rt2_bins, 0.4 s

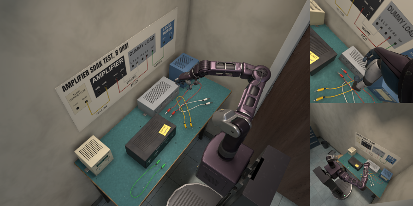R 441 -299 321, -1 5 -100, 99 16 0, 31, tips 13 8 93, 13 68 92, 5 36 62, -8 34 56, -18 32 50. Base. Camera 21 452 1234, 40 -48 -78, -78 -63 -2

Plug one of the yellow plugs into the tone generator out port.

0 105 124 54 142 129 175 216 129 136 128 129 122 128 128 128 128 128 128 128 128 128 128 128 128 128
